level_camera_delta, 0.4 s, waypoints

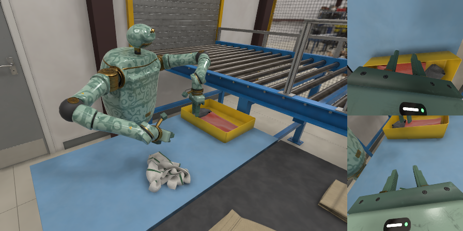R -15 524 809, 40 50 76, 88 1 -47, 41. L 143 517 1031, 1 100 -1, -33 2 95, 34. Base. Camera 655, 1 46 89, 100 -3 0

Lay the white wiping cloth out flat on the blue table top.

R499500501 L500499501500500499500 B475450370
